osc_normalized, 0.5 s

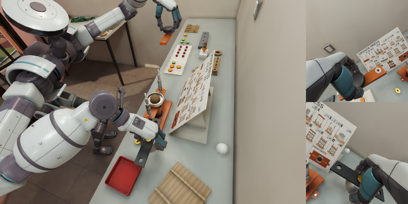R 667 -464 152, 0 0 -100, 95 -31 0, 66, tips 21 14 153, 34 100 155, 9 101 155. L 766 106 362, 0 0 -100, -95 31 0, 47, tips 21 -23 153, 34 -91 155, 9 -91 154. Base. Camera 755 -737 697, -11 66 -74, 99 4 -11

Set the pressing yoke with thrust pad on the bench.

[0.001, -0.001, -0.613, 0.000, 0.000, 0.000, 0.14, 0.000, 0.000, 0.000, 0.000, 0.000, 0.000, 0.000, 0.000, 0.000, 0.000, 0.000, 0.000, 0.000, 0.000, 0.000, 0.45, 0.000, 0.000, 0.000, 0.000, 0.000, 0.000, 0.000, 0.000, 0.000, 0.000, 0.000, 0.000]
